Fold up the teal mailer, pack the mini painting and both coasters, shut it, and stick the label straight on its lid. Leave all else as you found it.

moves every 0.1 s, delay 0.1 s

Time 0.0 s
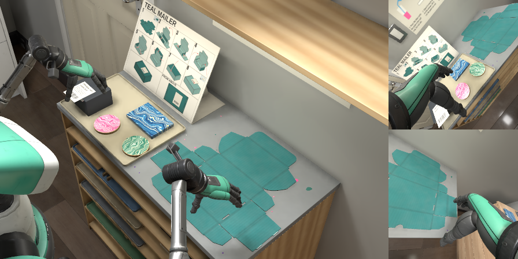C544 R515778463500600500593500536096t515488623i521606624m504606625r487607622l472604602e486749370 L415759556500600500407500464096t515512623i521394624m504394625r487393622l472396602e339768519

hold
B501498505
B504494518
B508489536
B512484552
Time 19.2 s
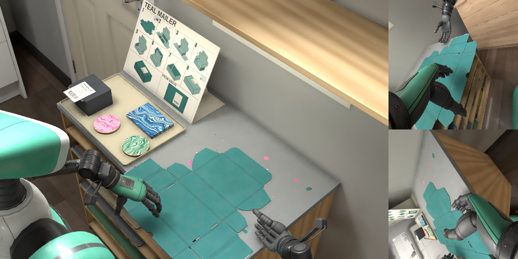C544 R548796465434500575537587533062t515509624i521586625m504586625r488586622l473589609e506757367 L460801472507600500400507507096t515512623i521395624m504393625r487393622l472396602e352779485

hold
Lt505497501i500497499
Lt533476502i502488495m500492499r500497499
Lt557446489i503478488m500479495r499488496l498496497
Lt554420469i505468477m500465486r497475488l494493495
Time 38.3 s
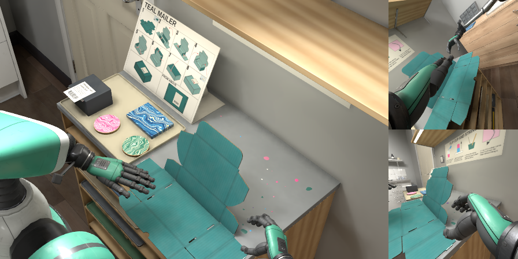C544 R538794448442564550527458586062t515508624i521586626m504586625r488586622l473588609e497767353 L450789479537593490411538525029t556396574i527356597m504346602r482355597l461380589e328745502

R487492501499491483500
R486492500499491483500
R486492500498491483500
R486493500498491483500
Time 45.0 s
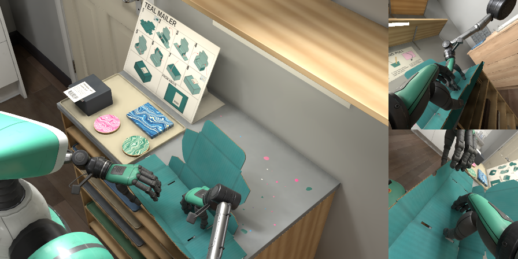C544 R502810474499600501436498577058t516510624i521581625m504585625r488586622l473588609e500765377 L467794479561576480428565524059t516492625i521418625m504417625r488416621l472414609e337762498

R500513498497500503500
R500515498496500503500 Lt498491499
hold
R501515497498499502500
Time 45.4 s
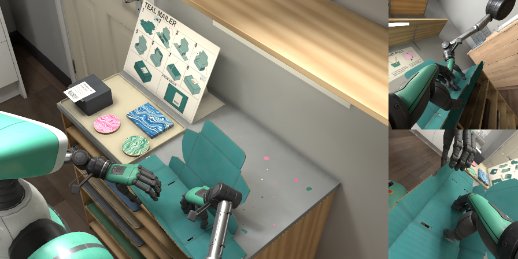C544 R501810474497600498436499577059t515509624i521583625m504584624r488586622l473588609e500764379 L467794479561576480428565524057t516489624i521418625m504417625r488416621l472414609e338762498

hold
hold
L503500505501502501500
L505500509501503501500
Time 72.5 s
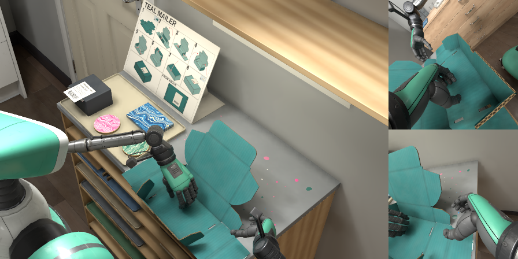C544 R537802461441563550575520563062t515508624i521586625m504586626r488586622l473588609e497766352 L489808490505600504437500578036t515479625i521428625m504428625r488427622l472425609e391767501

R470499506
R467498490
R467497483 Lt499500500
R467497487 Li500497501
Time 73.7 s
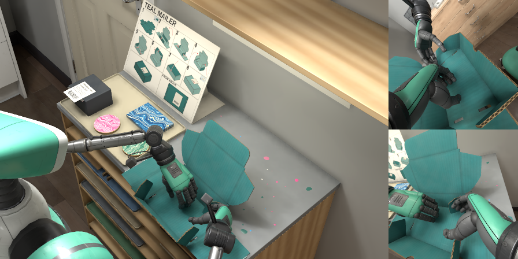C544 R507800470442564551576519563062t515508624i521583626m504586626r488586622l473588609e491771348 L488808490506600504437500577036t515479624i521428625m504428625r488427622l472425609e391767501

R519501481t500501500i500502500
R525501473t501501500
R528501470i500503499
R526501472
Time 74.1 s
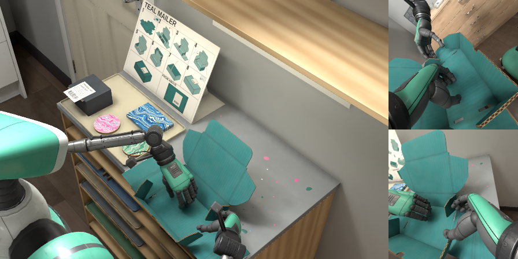C544 R514800461442564551576519563062t515508624i521585626m504586626r488586622l473588609e492769344 L488808490505600504437500578036t515479624i521428625m504428625r488427622l472425609e391767501

R517501482
hold
R502501500
Ri500499500
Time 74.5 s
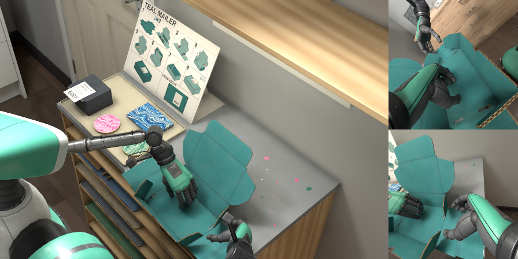C544 R520800455442564551576519563063t515508624i521586625m504586626r488586622l473588609e493765339 L488808490505600504437500578036t515479624i521428625m504428625r488427622l472425609e391767501

hold
R501500500501499499500t500498500i500502500m500502499r500502500l500503500
R498495496502496494500t500492500i500508500m500508499r500508500l500507498
R496490492504493488500t500487500i500513501m500513500r500513500l500510496 Lt500498501
R495487489505492484500t500487500i500513500m500513500r500512500l500509496
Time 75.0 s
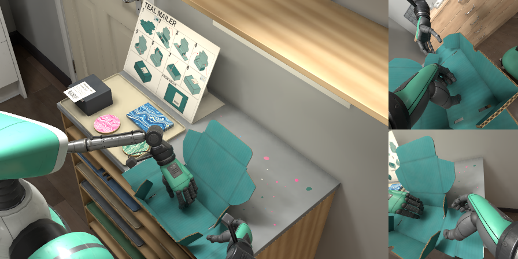C544 R520800454443565550575516565067t515506624i521588625m504588625r488589622l472592608e492765338 L488808490505600504437500578036t515479624i521428625m504428625r488427622l472425609e391767501

R495488489505491483500r500508500l500507497e498486480
R495488489505491483500l499506497e499485480 Lt500499500i500495501
R495488489506491483500
R494488489506491483500 Li500496501
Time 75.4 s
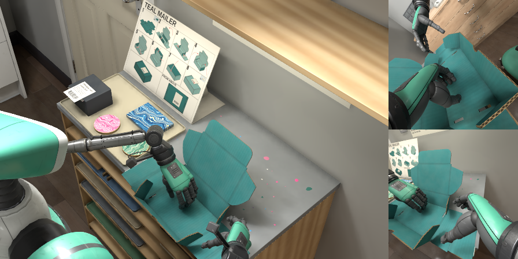C544 R518794449453574549567494574093t515493624i521601625m504601625r487601622l473599605e492760330 L488808490505600504437500578036t515479625i521427626m504428625r488427622l472425609e391766501

R494487489505491483500
R494488489505491484500
R495488489505491484500
R495488489505491483500 Li500496500
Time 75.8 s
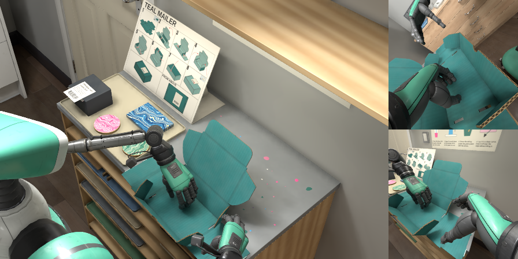C544 R516789444466580550553472580093t515493624i521601625m504601625r487601622l473599605e490754322 L488808490505600504437500578037t515479625i521427626m504428625r488427622l472425609e391767501

R494489490505491484500 Lt500498499
R489492495501493486500
R483495503496496488500
R477498511491500491500
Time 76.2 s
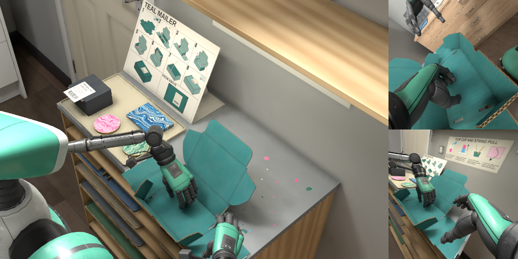C544 R513785440479583552536457583093t515493624i521601625m504601625r487601622l473599605e489748317 L488809490505600504437500578037t515479624i521427625m504428625r488427622l472425609e391767501

R474500516488503494500
R473501520486505495500 Lt501498500
R471502523484506495500
R468502525483507494500 Lt501497500i500499500
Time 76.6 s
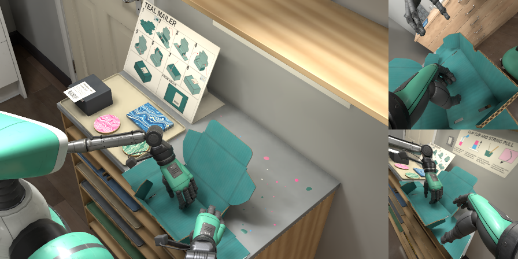C544 R502785445489592538534467588093t515493624i521601625m504601625r488601622l473598605e490754322 L488809490506600504437501578037t515479624i521427625m504428625r488427622l472425609e391767501

R466502526482507493500 Lt501493499i500503500m500502499
R467505524483506494500 Lt501488498i500505499m500503499
R473515520485505495500 Lt501486498i500507499m500503499
R482528513487503497500 Lt501488498
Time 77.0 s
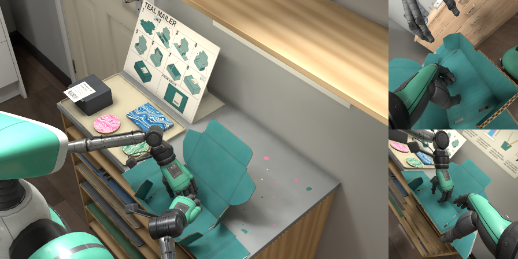C544 R489786454500599516540485590093t515493624i521601625m504601625r488601622l473598605e490771345 L489809490506600504437501578034t515478624i521427625m504429625r488427622l472425609e391767501

R493542507491501500500 Lt501496500i500504500
R501545504494500502500 Lt500503501i500502501m500499501
R505538505495500502500 Lt500506502i500501501
R508524507496500502500 Lt500507502i500500501m500498501
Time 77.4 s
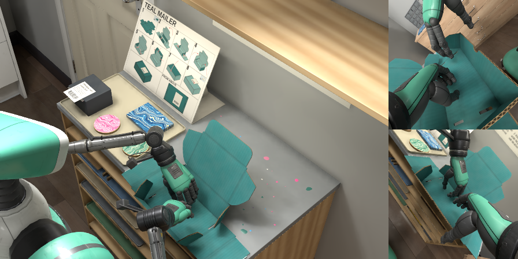C544 R485801457501600502543497590093t515493624i521601625m504601625r488601622l473598605e487776353 L489809490506600503437502578022t516467622i521430624m504431625r488427622l472425609e391767500

R511512510497500502500 Lt500507501i500499500
R513504511497500502500
R514500512497500502500 Lt499508501i500498500
R513501511497500501500 Lm500499500
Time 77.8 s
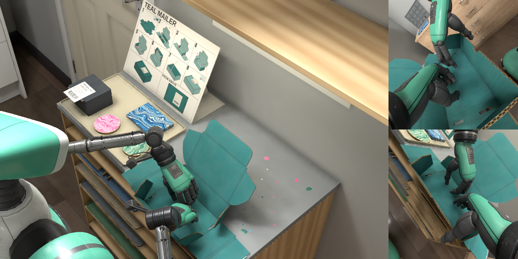C544 R488807460499600497542503591093t515493624i521601625m504601625r488601622l473598605e487777357 L489809490506600503437502578025t516469623i521430624m504429625r488427622l472425609e391767500

R511504510497500501500
R508508507497500501500 Lt500507502
R505512504498500501500
R502512502499500501500 Lt500508502
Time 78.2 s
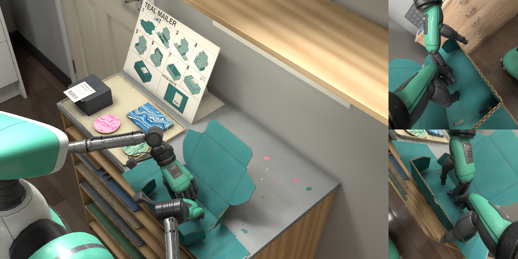C544 R492809464497600492542508590094t515492624i521601625m504601625r488601622l473598605e488776363 L489809490506600503437501578026t515470622i521430624m504428625r488427622l472425609e391767500

R501510500
hold
Rm500503501
Rm500503501
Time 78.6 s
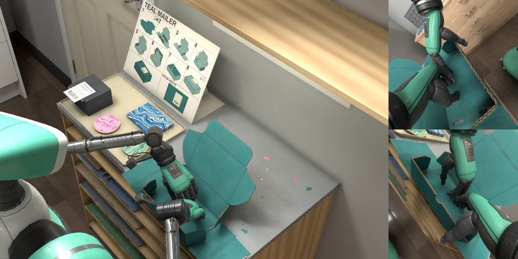C544 R493810464497600494542507590093t515492624i521601625m504599624r488601622l473598605e488776363 L489809490506600504437501578026t515470623i520429624m504428625r488427622l472425609e391767500

Rm500504502 L497504503501500501500
R501510500t500501500 L495491502503500499500
R501511500m500505502 L492476502504500497500
R501512499m500507502 L492462502504500495500t500503500i500499501
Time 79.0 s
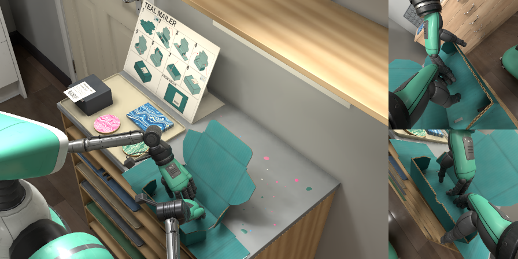C544 R493810465497600494542506590092t515492624i521601625m504597625r488601622l473599605e488777363 L487806490507600506437500578033t515477624i521428625m504428625r488427622l472425609e389767501

Rt500501501m500509502 L490458505503499495500t500495500i500502501m500505500r500504500l500504500
Rm500510501 L487459508501498495500t500495500i500508500r500505500l500510500
Rm500511501 L482466512497496495500i500506500m500505500r500505500l500505500
R501513499 L478479515491493495500t500496500i500506500m500505500r500505500l501505500
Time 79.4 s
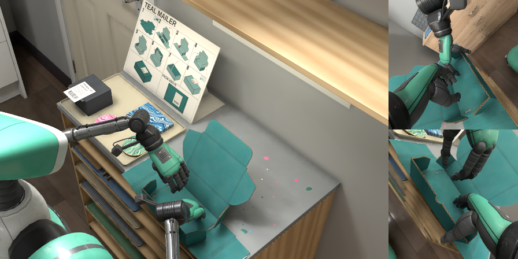C544 R493809465498600495542506590092t515492624i521601625m504597625r488601622l473599605e488777362 L482789492515598510435502576026t515474624i521432625m504432625r488431622l472431610e383764505

Rm499512500 L475490517487491494500t500496500i500504500m500505500r500505500l501503500
Rm499513500 L474496518485489493500t500499500i500502500m500501500r500504500
Rm499514500 L473497518484489492500t501487497i500508498m500504499
Rt501502501 L473498518484489492500t499500500i500501500m500501500
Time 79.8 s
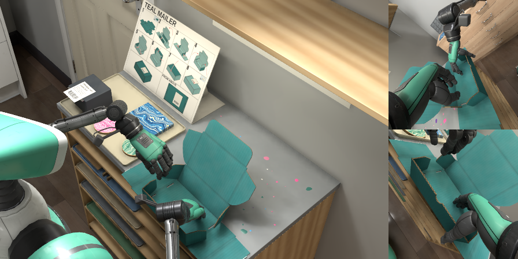C544 R493810465498600495542505590092t515492624i521601625m504597625r488601622l473599605e488777362 L472784497524597495427521565019t516470624i521437625m504436625r488436622l473435609e367764506

Rm499515500 L473499518485489493500t500490497i500505498m500504499
Rm499516499 L474499518485489493500t499505501i500497501m500499500
Rm499517499 L474500517485489492500
Rt500501500m499517499 L474503514485489491500
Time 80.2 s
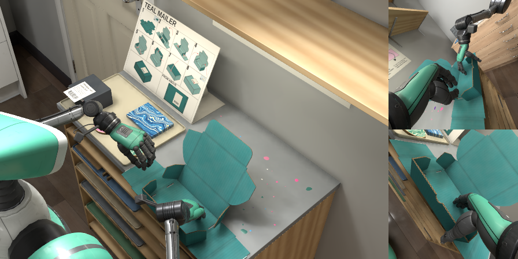C544 R493809465498600495542505590091t515493625i521601625m504598625r488601622l472599605e488776362 L460783503537591480422542547011t515465623i521440625m504438625r488437621l473435609e350765502

Rm499518499 L475509510486490491500
L476517506488490489500
Rm499519498 L477523502490489487500
Rt500499500m499520498 L478527499490488486500
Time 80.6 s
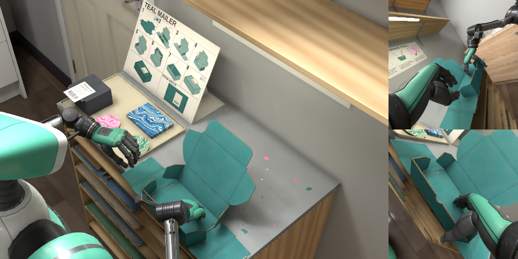C544 R493810465498600495542505590091t516494625i521601625m504598625r488601622l472599605e488777362 L450786505554579471425561526016t515469624i521438625m504437625r488437621l473435609e336768491

L478528497491489486500
L478528497491489486500
Rt499500500 L479529497492489486500
Rt499503501i500497501m500503501r500497500l500499501 L481532496493490486500e507514454
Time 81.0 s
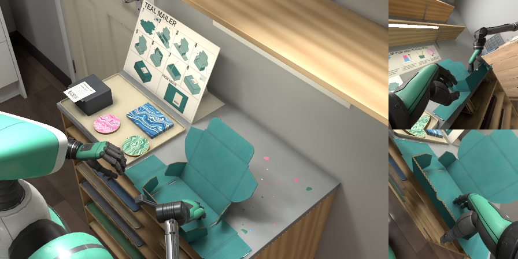C544 R493810465498600495542505590096t516493624i521601625m504609624r488601622l472600605e488777362 L442795504574562472437578507016t515469624i521438625m504437625r488437621l473435609e331776469

Rt500507501i500495501m500496501r500496500l500498501 L486537496496491486500e515514462
Rm500495501 L493544498501492485500e526517472
Rt500505501 L500551499505494484500e537520484
Rt500503500i500497500m500495501r500498500l500499501 L504554499508495484500e543519497
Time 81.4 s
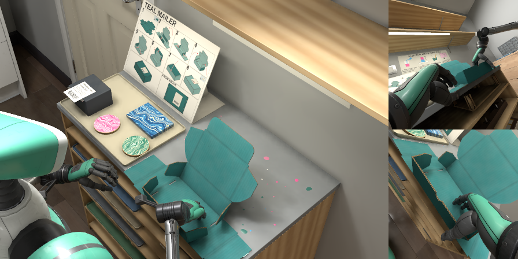C544 R493810465498600496542505590089t516499625i521597626m504607624r488598622l472598606e488776362 L437810503588543481455590498016t515469624i521438625m504437625r488437621l473435609e337783452

Rt499503500 L505547498508495487500e538514505
L504527499505497493500
Ri500497501m500495502r500498500l500499500 L502509500
Rt500499500
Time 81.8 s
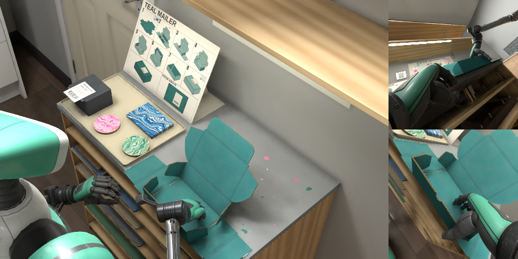C544 R493810465498600496542505590085t515501626i521597625m504606624r488596622l473595607e488777362 L438824503595530490470595504016t515469624i521438625m504437625r488437621l473435609e351789452

Ri500498500r500498500
Rt500497500
Rt500498499l499503499
Rt500498499i500499500 L502501501
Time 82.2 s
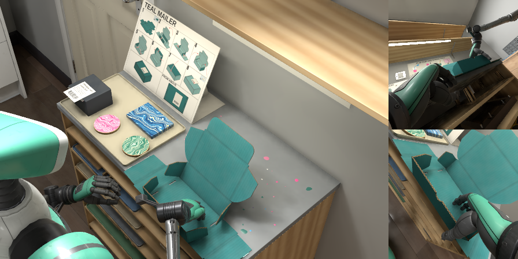C544 R493810465498600496542505590087t515499625i521597625m504606624r488594622l473592608e488777362 L438824503595531489470595504016t515469624i521438625m504437625r488437621l473435609e351788453

hold
Rt500496500i500502501r500508500l499507497 L502501501
Ri500504500
Rt500501500i500499500r500498500l500498501
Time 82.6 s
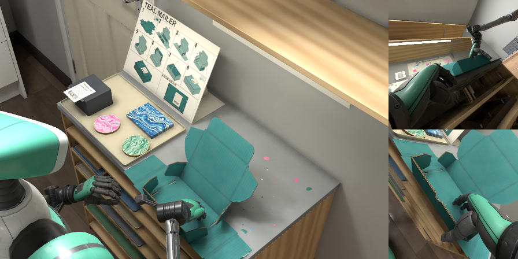C544 R493810465498600496542505591091t515496625i521597626m504606624r488598622l472598606e488777362 L439825503595531489470595504016t515469624i521438625m504437625r488437621l473435609e352789453

Ri500498499 Lt500502500i500497500m500498500r500498500l500498500
R500510498493500503500t500504500i500497500m500494501 L502501500499502499500t500508500i500492500m500492500r500492500l500492500
R500509498490500505500 L504500499499505497500t500513500i500487500m500487500r500489500l500487500
R500508499489500506500t499496500i500503501r500508500l500507497 L505500498499508496500i500489500r500489500
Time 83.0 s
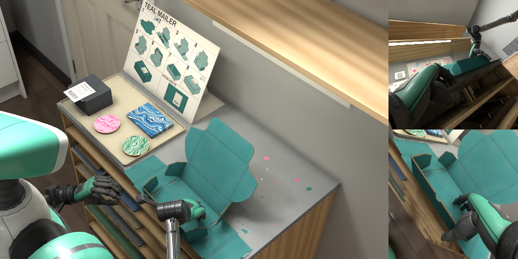C544 R493810465498600494542507590088t516498625i521597625m504606624r488594622l472594607e488776363 L439825503595529487471596504025t515473624i521433625m504433625r488432622l473431610e352789453

R500507499488501506500t499500500i500498500r500499500l500501500 L506500499499508496500
R500508499488501506500l500499500 L506500498499508496500l500498500
R500508499488500506500t500502500 L505500499499508496500
R500508498488500505500 L505500498499508496500
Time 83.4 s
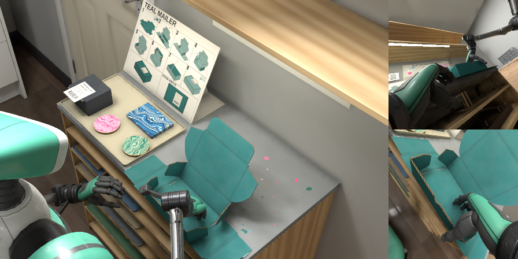C544 R494808466493599485542517589089t515497625i521596625m504606623r488594622l473593608e489776368 L441824501594523477477597506043t515482624i521424625m504424625r488423622l473422610e356789459

R499507497489500505500 L505500498499507496500
R499508496491500505500 L504500499499505498500
hold
R499510496494500503500 L501500500500501500500
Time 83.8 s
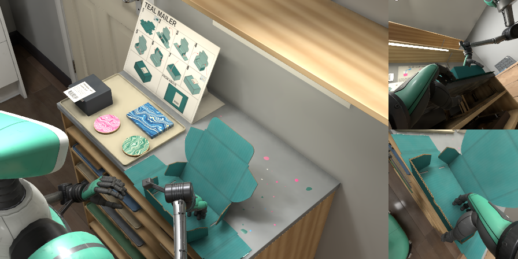C544 R494807466490597478541525588089t515497625i521595625m504606623r488593622l473591609e490774373 L442824501593519468482598506043t515482624i521424625m504424625r488423622l473422610e361789465

hold
L501500500
hold
L505500503
L511500507
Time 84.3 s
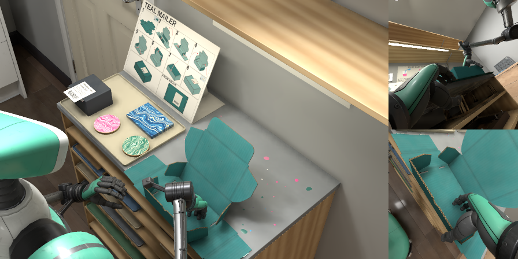C544 R494807466490597477541525588089t515497625i521595625m504606623r488593622l473591609e490774374 L442824500593519468482598507043t515482624i521424625m504424625r488423622l473422610e361789465

L515500510
L515500510
L510495506
L505489503500499500500
